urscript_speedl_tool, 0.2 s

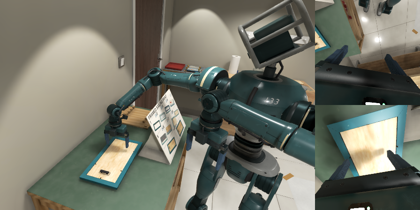R -188 689 847, 5 100 -4, 96 -6 -27, 110. L 181 434 491, 0 100 0, 68 0 -73, 110. Base. Camera 744, 3 45 89, 100 -6 0

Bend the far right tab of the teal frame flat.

speedl(in_tool([0.007, 0.001, -0.002, 0.00, 0.00, 0.00]), a=5) # right
rq_move(0) # right
speedl(in_tool([0.000, 0.000, 0.000, 0.00, 0.00, 0.00]), a=5) # left
rq_move(0) # left
set_base([0.000, 0.000, 0.00])
